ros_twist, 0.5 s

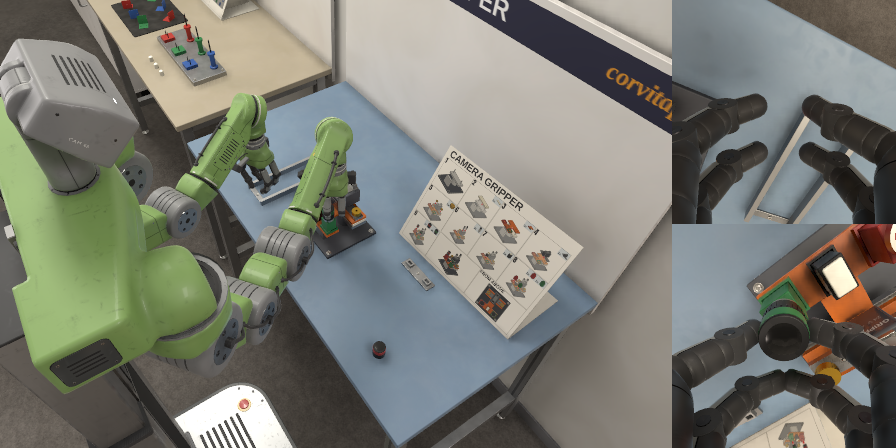R 545 149 156, 0 -1 -100, 56 83 -1, 24, tips 19 -20 147, 18 21 146, -18 5 142, -18 -5 142. L 432 357 143, 0 0 -100, -41 91 0, 22, tips 19 19 147, 18 -19 147, -18 -19 146, -18 19 147. Base. Camera 68 -619 1174, 34 55 -77, 84 -54 -1

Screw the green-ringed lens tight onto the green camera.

right_twist: {linear: {x: -0.003, y: -0.003, z: 0.000}, angular: {x: 0.00, y: -0.01, z: -0.23}}
right_gripper: {position: 0.009}
right_thumb: {thumb_x: 0.000, thumb_y: 0.000, thumb_z: 0.000}
right_index: {index_x: 0.000, index_y: 0.000, index_z: 0.000}
right_middle: {middle_x: 0.000, middle_y: 0.002, middle_z: 0.002}
right_ring: {ring_x: 0.000, ring_y: 0.000, ring_z: 0.000}
left_twist: {linear: {x: 0.000, y: 0.000, z: 0.000}, angular: {x: 0.00, y: 0.00, z: 0.00}}
left_gripper: {position: 0.022}
left_thumb: {thumb_x: 0.000, thumb_y: 0.000, thumb_z: 0.000}
left_index: {index_x: 0.000, index_y: 0.000, index_z: 0.000}
left_middle: {middle_x: 0.000, middle_y: 0.000, middle_z: 0.000}
left_ring: {ring_x: 0.000, ring_y: 0.000, ring_z: 0.000}
cmd_vel: {linear: {x: 0.000, y: 0.000}, angular: {z: 0.000}}
